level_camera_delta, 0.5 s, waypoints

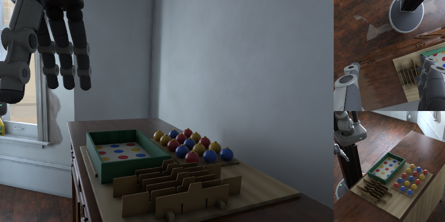R -179 26 371, 0 100 0, -3 0 100, 152, tips 0 -92 176, 30 90 178, 0 90 178, -30 90 178. Base. Camera 1277, 1 17 99, 100 -5 0

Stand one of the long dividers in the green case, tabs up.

R502500502500500500500 B559507641
